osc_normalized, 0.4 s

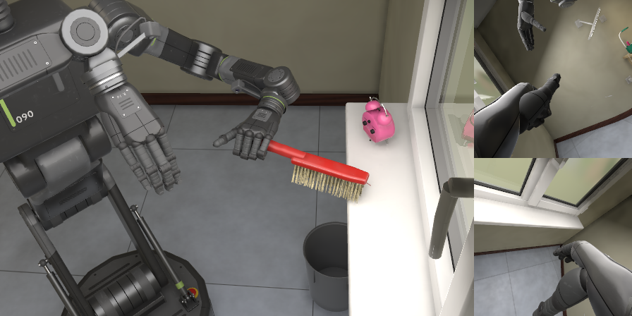R 431 73 270, 0 0 -100, 100 0 0, 96, tips 15 -12 123, 21 106 124, 4 106 125, -13 107 122, -28 104 102. L 342 293 31, 27 -62 -74, -39 63 -67, 0, tips 65 -95 80, 22 -44 66, 5 -40 65, -12 -40 66, -29 -47 75. Camera 1033 -142 867, -60 37 -70, 61 79 -10

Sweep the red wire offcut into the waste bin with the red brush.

[0.000, 0.000, 0.000, 0.000, 0.000, 0.000, -1.00, 0.000, 0.000, 0.000, 0.000, 0.000, 0.000, 0.000, 0.000, 0.000, 0.000, 0.000, 0.000, 0.000, 0.000, 0.000, 0.000, 0.000, 0.000, 0.000, 0.000, 0.000, 1.00, 0.000, 0.000, 0.000, 0.000, 0.000, 0.000, 0.000, 0.000, 0.000, 0.000, 0.000, 0.000, 0.000, 0.007, -0.006]
